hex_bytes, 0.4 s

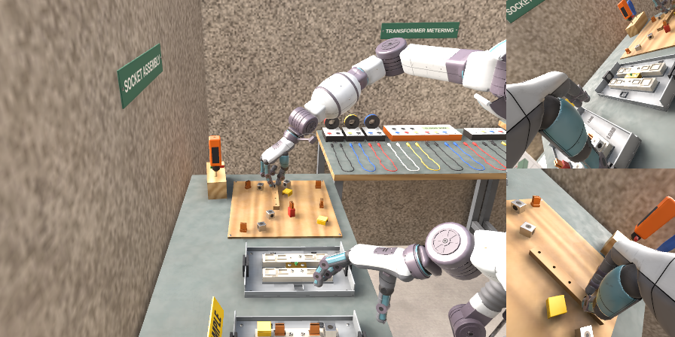R 70 696 1421, 0 100 1, -96 0 -26, 0, tips 22 43 153, 24 70 155, 8 54 93. L 203 622 708, -31 95 6, 80 30 -52, 119, tips 21 14 152, 30 -130 154, 6 -130 154. Base. Camera 1592, -1 41 91, 100 1 0

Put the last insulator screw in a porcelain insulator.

8D082762F7FD802725FFF7FE80D8037FF7FE7FF8008007E4800800800800800800000800800800800800800800800800800800800
